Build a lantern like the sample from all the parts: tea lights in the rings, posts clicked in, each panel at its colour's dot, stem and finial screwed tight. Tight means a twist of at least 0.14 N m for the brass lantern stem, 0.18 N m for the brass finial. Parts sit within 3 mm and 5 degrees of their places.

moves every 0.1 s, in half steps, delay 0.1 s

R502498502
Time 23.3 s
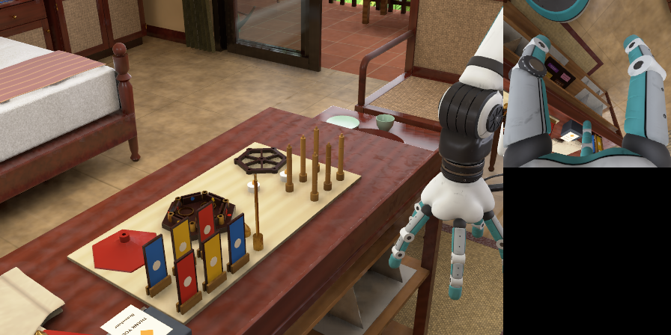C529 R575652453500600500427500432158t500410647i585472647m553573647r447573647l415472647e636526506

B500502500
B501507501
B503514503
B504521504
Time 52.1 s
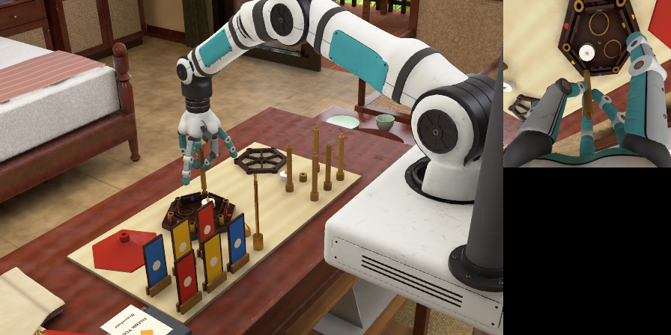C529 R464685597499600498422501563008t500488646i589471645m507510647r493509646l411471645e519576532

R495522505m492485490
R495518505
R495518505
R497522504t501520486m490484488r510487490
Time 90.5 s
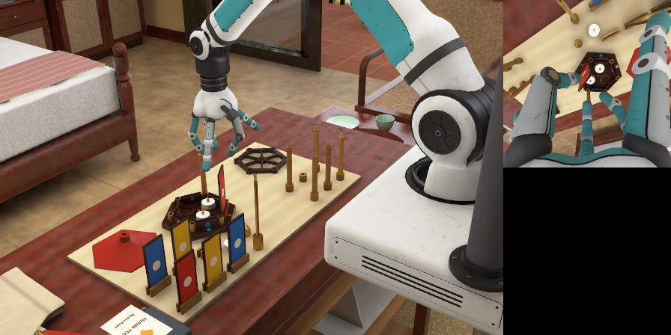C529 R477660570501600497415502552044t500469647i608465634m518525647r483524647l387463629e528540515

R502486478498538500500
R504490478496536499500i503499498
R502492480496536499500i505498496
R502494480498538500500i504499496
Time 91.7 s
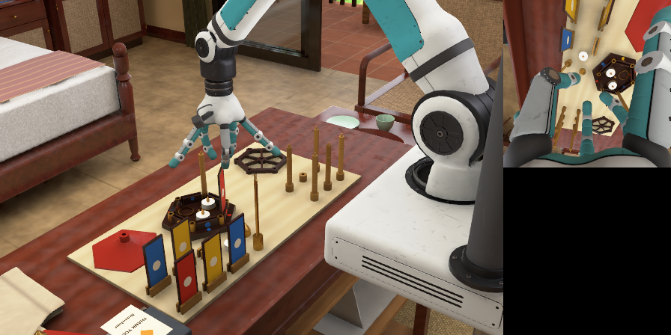C529 R480659553499600492484507598044t500469647i611464631m518525647r483524647l387463629e532532507

R502550478496536499500
R504572480496534499500
R503590484498530498500
R500604490498520498500
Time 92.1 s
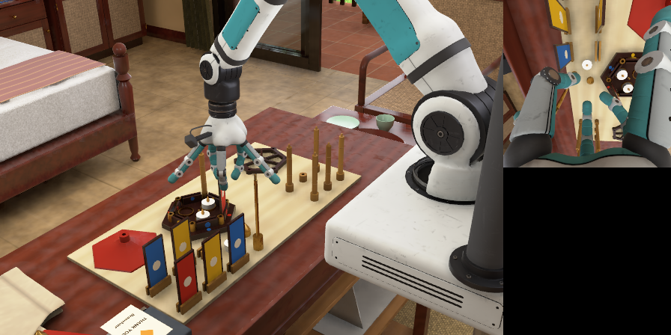C529 R481674548498600490513510599044t500469647i611464631m518525647r483524647l387463629e527537511

R499608496498510500500
R498602500500504500500
R498588502
R498562502
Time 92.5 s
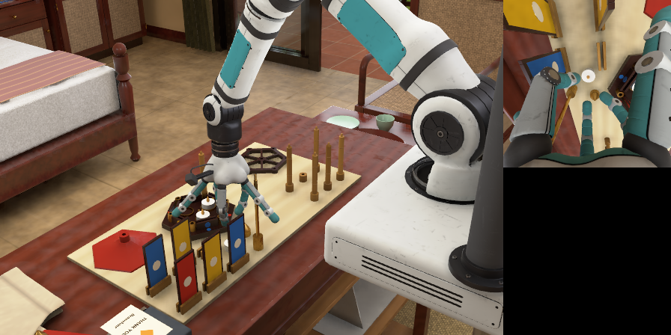C529 R481695547499599490518510598044t500469647i611464631m518525647r483524647l387463629e519550517

R499540504
R497520504
R498508502
hold
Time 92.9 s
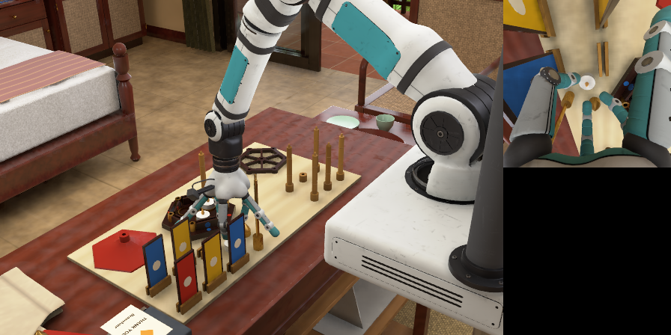C529 R481700547498599490518510598044t500469647i611464631m518525647r483524647l387463629e518554519

R500504502
hold
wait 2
R498506502502498500500
R500510502506494499500
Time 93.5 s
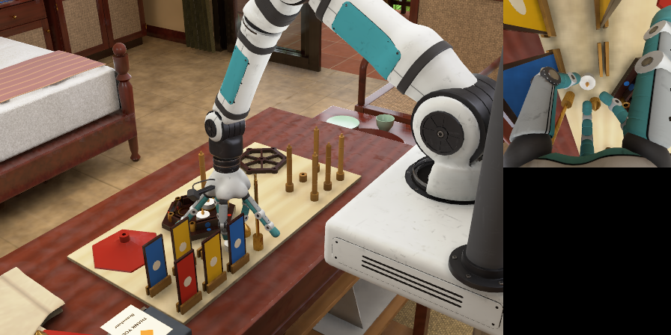C529 R481700547498600490518510598044t500469647i611464631m518525647r483524647l387463629e518554519

R500514502511490498500
R500518502513488498500
R500528500510490500500
R502538500506492499500
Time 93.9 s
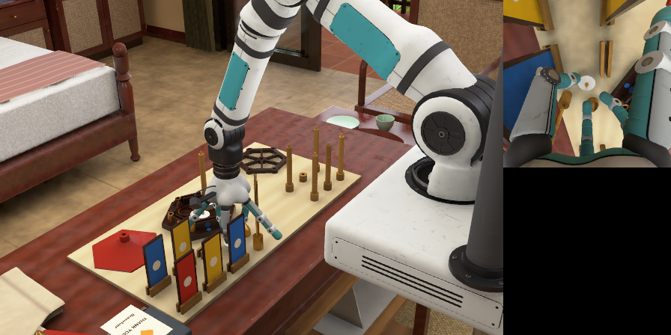C529 R482704547499600499510501600044t500469647i611464631m518525647r483524647l387463629e516555518

R500538502504496499500
R497532504
R498520502
hold
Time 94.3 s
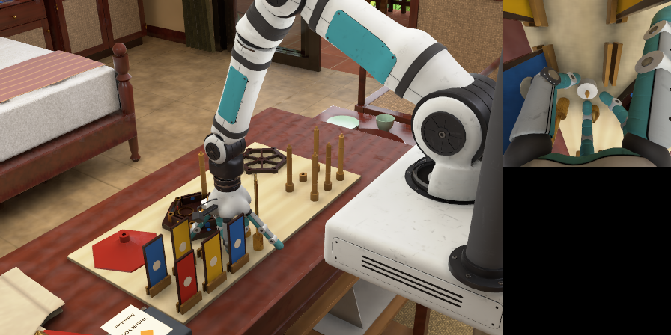C529 R482710547500600500508500600044t500469647i611464631m518525647r483524647l387463629e514559519

hold
Rt500502500i501499499m499498500r501498500
Rt500505500m497496500r503496500
Rt500505500m497496500r503496500
Rt500505500i501500499m497496500r503495500
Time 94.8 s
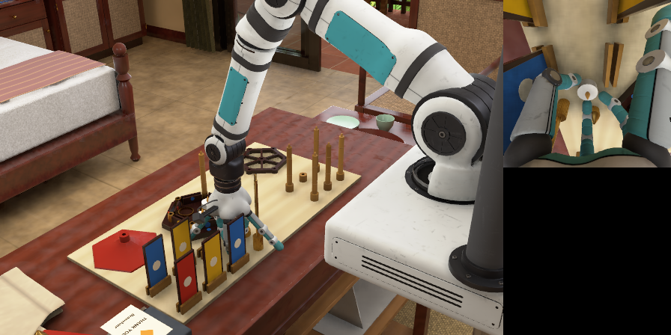C529 R482710547500600501508499600037t500473647i612463630m516522647r485521647l387463629e514559519

Rt500505500m497496500r503495500
Rt500505500m497496500r503495500
Rt500501500m497495500r504495500
Rt500509495i501500499m495493496r506493495l501501501
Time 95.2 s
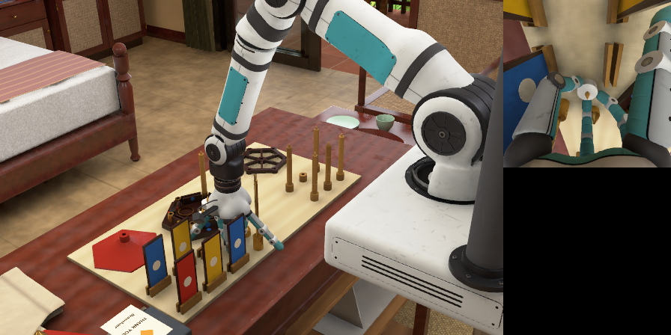C529 R482710547500600501508499600030t500477647i611464631m514519647r486518648l387463629e514559519

Rt500519489i498501502m490487491r510487490l504501504
Rt500526483i495502504m486482486r514482485l507502506
Rt500525484i493502506r513482487
Rt500524485i493502505l506502505
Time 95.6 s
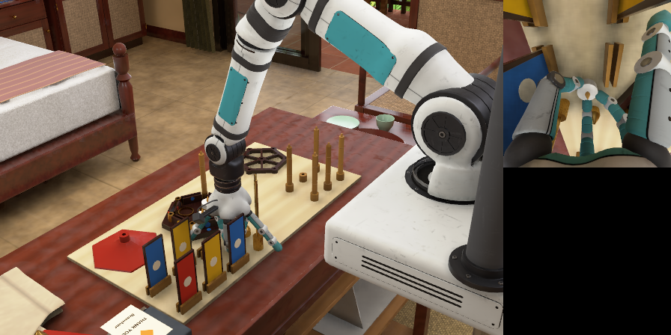C529 R482710547500600501508499600027t500478646i606466635m513518646r488517646l393465634e514559519

Ri494502505l506502505
Ri495502504l506502505
Ri495502503m487482487l506502504
R499502504i498501501l503501502
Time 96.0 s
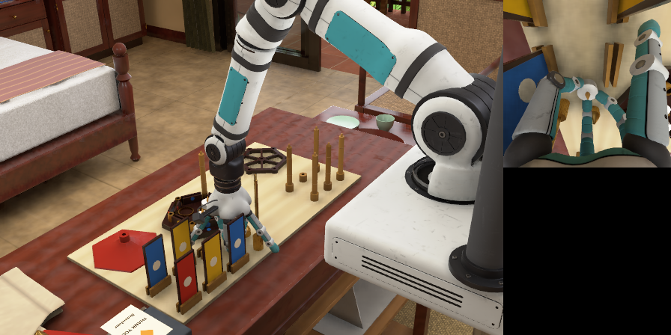C529 R482710547500600501508499600027t500478646i600468640m513518646r488517646l399467639e514559519

R499492504
R497478504i497501502r512483488l503501502
R498460502
R498444502
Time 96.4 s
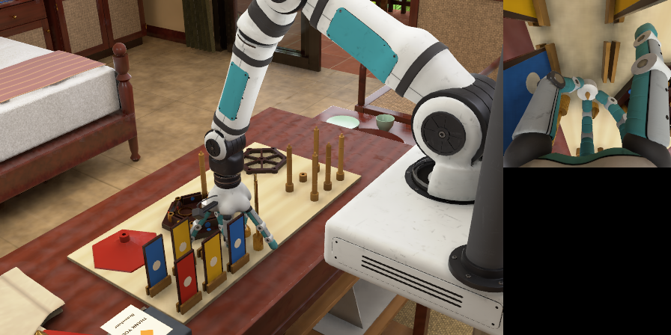C529 R482706547500600501508499600027t500478646i597469641m513518646r488517646l402468641e515557518

R498424502
R498410502
R497402504
R497402506
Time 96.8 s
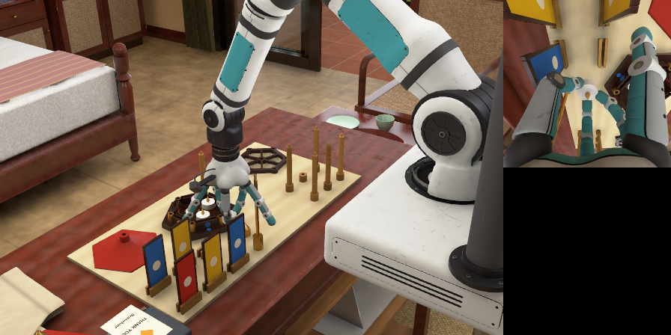C529 R482685547499600501508499600027t500478646i595469643m513518646r488517646l404469642e523541511

R492406509498502498500
R487412514500506498500
R479422525502508498500
R471436533503512496500
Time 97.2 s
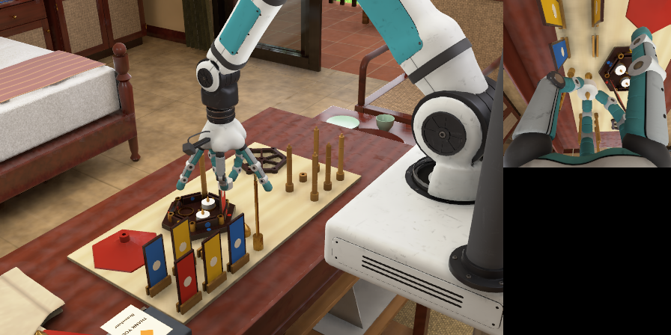C529 R480665550500600502512498599027t500478646i595469643m513518646r488517646l404469642e530532505

R459460545505516497500
R449484554507520497500
R447516557507522497500
R446544559507522497500
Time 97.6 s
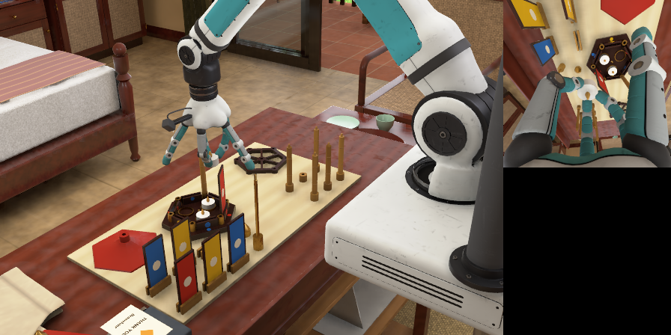C529 R471660560503600506526494596027t500478646i595469643m513518646r488517646l404469642e525537508

R449564558509520498500
R452576552509518498500
R457586547506516499500
R461592544506516501500
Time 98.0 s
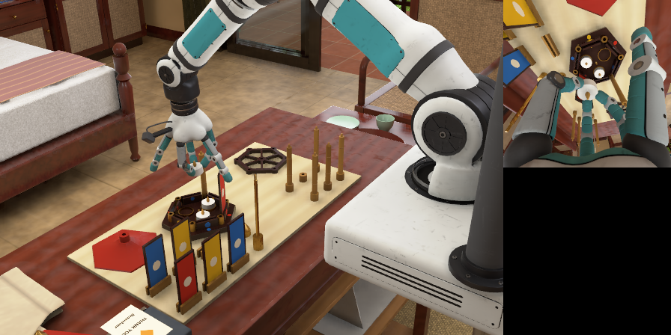C529 R461676571507599510539488591027t500478646i595469643m513518646r488517646l404469642e515554516

R464594540508514501500
R467594535506512501500
R472588529504510501500
R479576525504508501500
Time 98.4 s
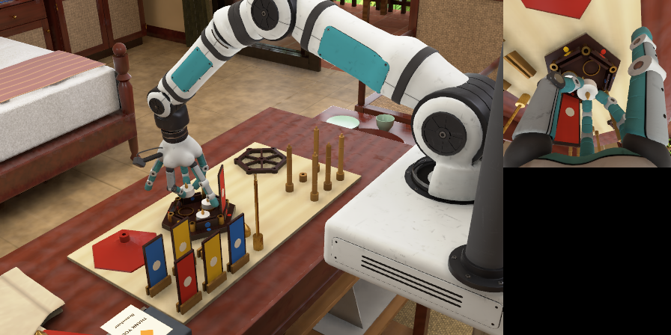C529 R455693578508599512547486587027t500478646i595469643m513518646r488517646l404469642e509569520

R485556517504504501500
R490538512504502501500t500523486m488481487r511482488
R492520509
hold
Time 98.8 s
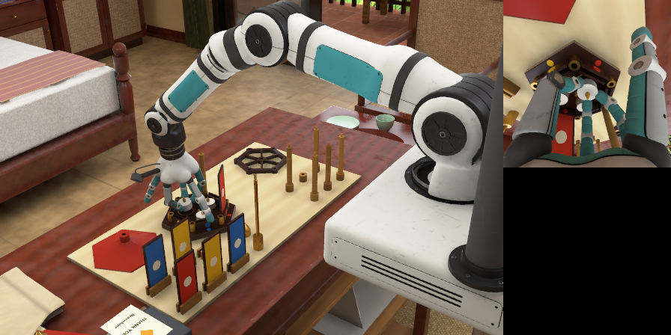C529 R453703580508599514550484585027t500478646i595469643m513518646r488517646l404469642e507581522

hold
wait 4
R498508502500500502500
R500510500501500504500
R500508502
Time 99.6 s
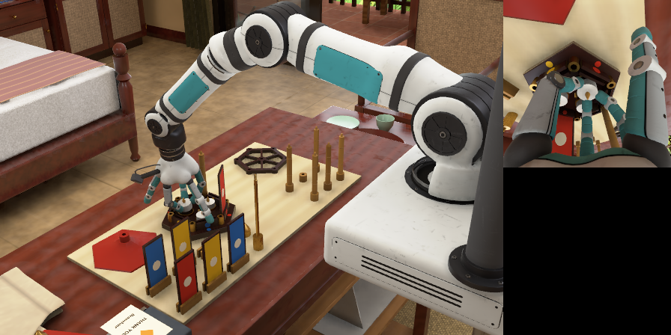C529 R453703580507599514550484585027t500478646i595469643m513518646r488516646l404469642e507582522

R497508504
R495510503
R495510503
R495508503
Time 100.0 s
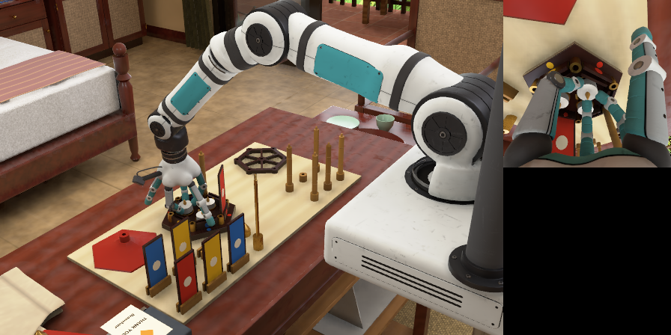C529 R453704580506599515551484585027t500478646i595469643m513518646r488516646l404468642e507581522

R494508501
R494508501498500502500
R495508503495500503500
R499506508486500508500
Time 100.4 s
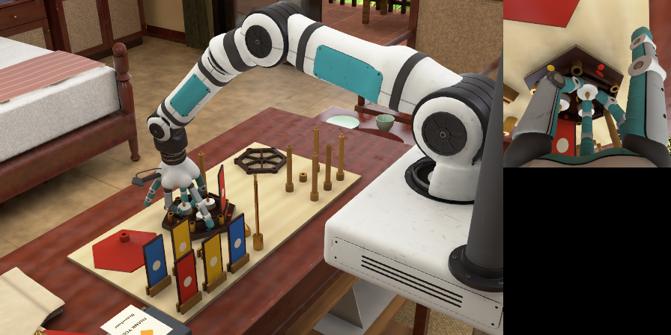C529 R452705579505599514551485585027t500478646i595469643m513518646r488516646l403468642e507582523

R500506510482500511500
R499506508486500508500
hold
hold
